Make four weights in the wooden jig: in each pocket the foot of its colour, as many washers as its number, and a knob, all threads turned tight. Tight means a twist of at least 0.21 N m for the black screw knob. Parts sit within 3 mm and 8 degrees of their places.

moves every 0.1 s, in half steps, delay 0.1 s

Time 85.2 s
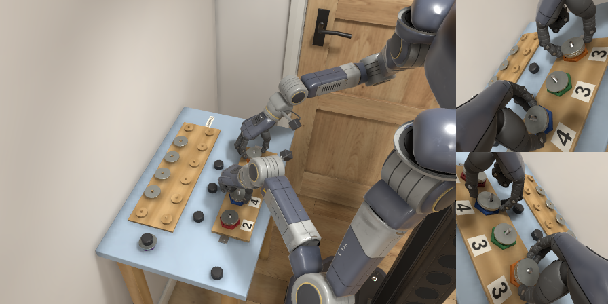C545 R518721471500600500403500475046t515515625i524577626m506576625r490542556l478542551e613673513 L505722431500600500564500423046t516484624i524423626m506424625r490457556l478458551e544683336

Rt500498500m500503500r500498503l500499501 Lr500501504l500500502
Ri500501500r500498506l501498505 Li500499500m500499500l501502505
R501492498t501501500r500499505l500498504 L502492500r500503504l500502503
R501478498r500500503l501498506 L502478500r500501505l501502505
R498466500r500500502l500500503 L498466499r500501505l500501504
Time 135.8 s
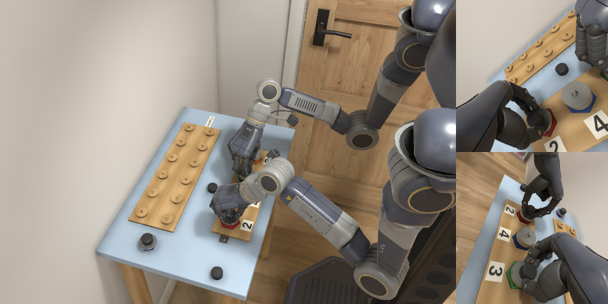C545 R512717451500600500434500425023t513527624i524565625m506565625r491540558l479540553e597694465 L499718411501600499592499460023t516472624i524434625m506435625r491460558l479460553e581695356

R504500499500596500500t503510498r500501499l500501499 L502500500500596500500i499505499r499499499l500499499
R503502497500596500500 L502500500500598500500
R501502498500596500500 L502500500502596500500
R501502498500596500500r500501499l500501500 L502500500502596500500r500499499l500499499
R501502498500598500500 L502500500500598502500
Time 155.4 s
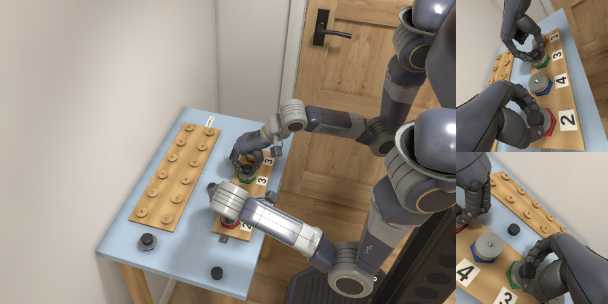C545 R512718451501600499405501530023t514528624i524566625m506565624r490542556l478541551e608695461 L499719411499600500502500400022t516472625i524434625m506434625r490458556l478459551e562693356

R499502496502604500500 L500500500500606498500
R499504496502608500500 L500500500500608498500
R499504496502608500500t505510498l500501500 L500498500500610498500
R499502496501592498500 L502498500500592498500e423448514
R501502496500550498500 L502498500500550498500
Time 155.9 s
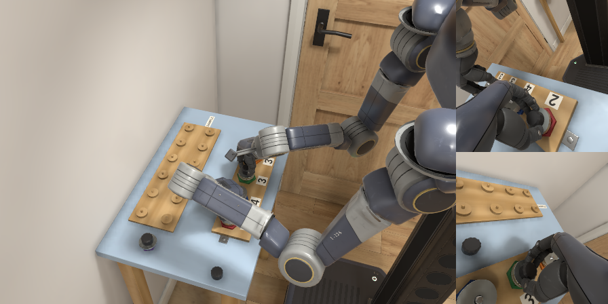C545 R512718451499600500474500596023t514528624i524566625m506565624r490542556l478541551e587691457 L499719411499600500416499445022t516472624i524434625m506434625r490457556l478459551e536682359

hold
hold
hold
hold
hold
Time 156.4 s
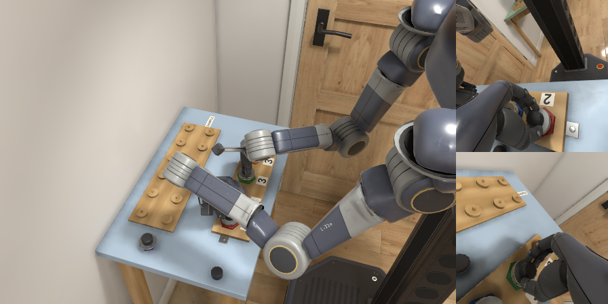C545 R512718451500600500496500600023t515528624i524566625m506566624r490542556l478542551e582689454 L499719411500600500407500464022t515472624i524435625m506434625r490457556l478459551e531678359

hold
L502498501
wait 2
R500500498500492500500t504508498 L502496500500494500500t500492499
R498498499500478500500t502503500i499498500m500499500 L502494500500480500500t500497499i500502499m500502499e504504483
R500498498500442498500t500499500i500501500m500501500 L502496500500444500500t500501500i500499500m500499500
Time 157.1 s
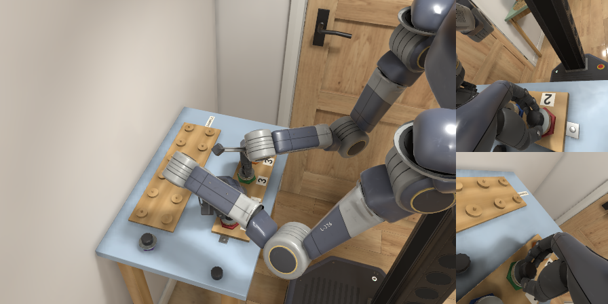C545 R512718451500600500494500600023t515528624i524566625m506566624r490542556l478542551e582690454 L499719411500600500407500463023t514472624i524435625m506434625r490457556l478459551e531678359

R501500498500410498500t499498500i500502500m500502500 L504498499500412500500t500502500i500498500m500498500e562540467
R503500497500396500500t499497500i500503500m500503500 L504498499500398500500t501503500i500496500m500497500
R504498499500392502500m500502500 L504498499500394500500
R504498499500394502500i500502500 L504500499500396500500m500498500
R502500500500398500500 L502500501500398500500i500498500r500501502l501502502
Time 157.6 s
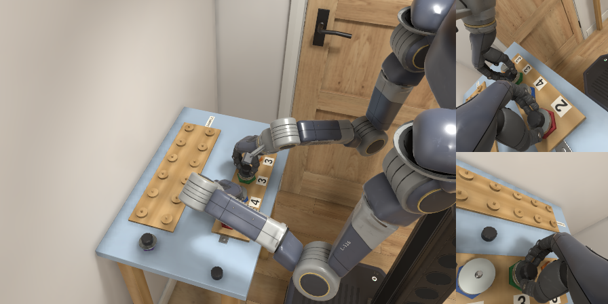C545 R512718450501600499425501566030t515525624i524569626m506569625r490543556l478542551e600694461 L499718411500600500461500408029t515475624i524431625m506431625r490457556l478459551e549688352

R500500502500402500500r500500501l500500501 L500500502500402500500r500502506l500502505
R500498502500402502500 L500500500498404500500r500502504l500501504
R500498502500402502500t500499500r500500503l500498504 L502500500498404500500t500501500r500503504l500501506
R500500502498400500500r500499504l501498505 L504500499500402500500r500501505
R502500500498400500500m500501500r500497505 L504500501500402500500l501501504
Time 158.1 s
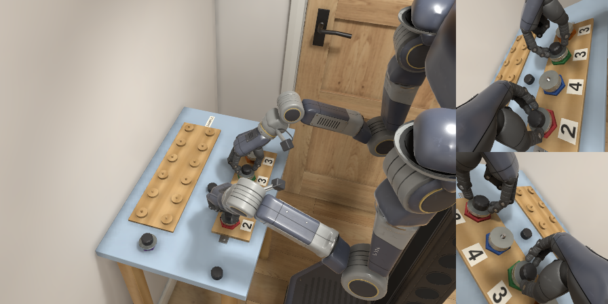C545 R512717451501600501402501478031t515524625i524570626m506570625r490542557l478541552e608695461 L499719410500600500552500414031t515476624i524429625m506430626r490459561l478460555e574695356

R502498500500404502500r500498504l500500502 L503500503498406500500i499500500
R502498500500406500500r500498504l500500502 L500500502498408500500r500500502
R502500500500408500500r500500502 L502500501500408500500
R500500500500408500500r500500502 L502500501500406500500
R502498500500402500500r500500502l501500501 L502500500498402500500
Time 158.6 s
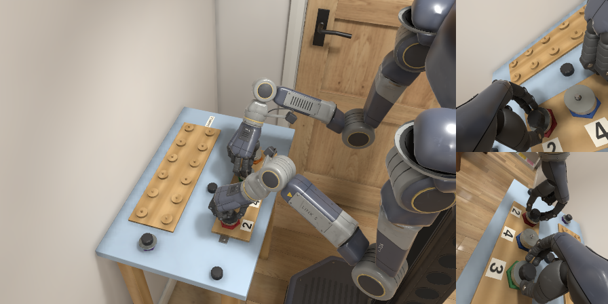C545 R512717451500600500457500410032t515523624i524570626m506570625r490540564l478540557e591692467 L500719411501600500599499487032t515477624i523429625m506430626r490460566l479461559e579695356

R502498501500400500500r500500502 L500498500498400500500
R502498501500416500500l500500501 L500498500498414500500
R502498501500434500500 L502498500500432500500
R504500499500442500500l500499501 L504498499500440500500
R503500497500452500500 L504498499500452498500e475488541
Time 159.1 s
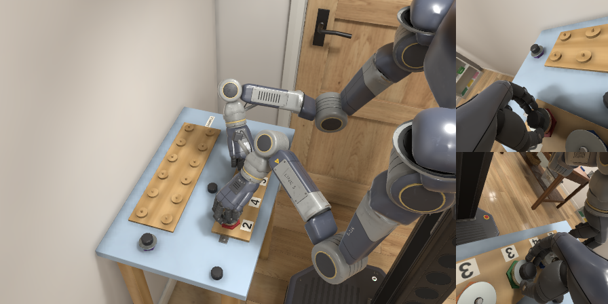C545 R512717451500600500537500407032t515523624i524570626m506570625r490540566l478540559e572683474 L499719411500600500577500564032t515477624i523429625m506430626r490460566l479461559e558692364

R502498500500474500500 L502498500500474498500
hold
hold
hold
hold
